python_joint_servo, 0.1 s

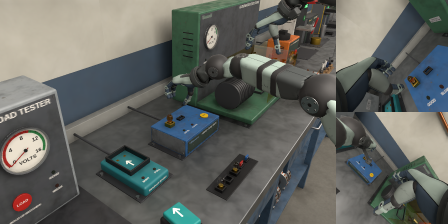R joints 158 -8 34 49 61 -61 -32, 539 -68 1254, 0 0 -100, 100 0 0, 81, tips 13 -10 103, 18 89 104, 3 90 105, -11 90 102. L joints 132 -5 21 50 25 -25 -11, 735 103 1093, 28 2 -96, -96 0 -28, 40, tips 13 -13 105, 18 -65 105, 3 -66 105, -10 -66 102. Torso joints 641. Camera 226 784 1499, 56 -68 -48, -78 -63 -2
right.servo_j([2.750, -0.146, 0.598, 0.851, 1.065, -1.063, -0.561])
right.gripper.move(0.081)
right.move_thumb(0.013, -0.010, 0.103)
right.move_index(0.018, 0.089, 0.104)
right.move_middle(0.003, 0.090, 0.105)
right.move_ring(-0.011, 0.090, 0.102)
left.servo_j([2.305, -0.089, 0.374, 0.876, 0.442, -0.436, -0.198])
left.gripper.move(0.040)
left.move_thumb(0.013, -0.013, 0.105)
left.move_index(0.018, -0.065, 0.105)
left.move_middle(0.003, -0.066, 0.105)
left.move_ring(-0.010, -0.066, 0.102)
torso.move(0.641)

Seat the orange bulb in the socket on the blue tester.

right.servo_j([2.747, -0.147, 0.596, 0.848, 1.064, -1.064, -0.561])
left.servo_j([2.342, -0.084, 0.381, 0.907, 0.451, -0.445, -0.196])
